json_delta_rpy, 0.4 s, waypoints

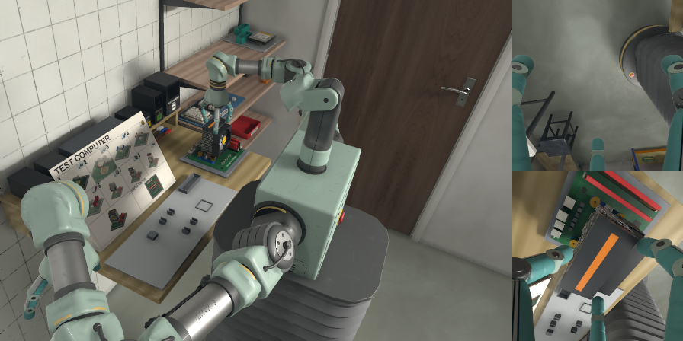R 499 -486 177, 0 0 -100, -100 2 0, 85, tips 0 -40 147, 48 28 147, -49 28 147. L 329 427 307, 0 0 -100, 30 -95 0, 142, tips 0 82 147, 71 -41 147, -71 -41 147. Base. Camera -89 765 1011, 24 -76 -60, -92 -38 12

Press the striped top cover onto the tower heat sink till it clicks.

{"right": {"position": {"x": -0.2, "y": -0.2, "z": 13.7}, "thumb": {"thumb_x": 0.0, "thumb_y": 0.3, "thumb_z": -0.1}, "index": {"index_x": 0.5, "index_y": 0.7, "index_z": 0.0}, "middle": {"middle_x": -0.4, "middle_y": 0.1, "middle_z": 0.0}}, "left": {"position": {"x": -0.1, "y": 0.1, "z": 0.0}, "rotation": {"roll": -0.1, "pitch": 0.0, "yaw": 0.0}}, "base": {"forward": 0.0, "left": -0.1, "turn_left": 0.0}}
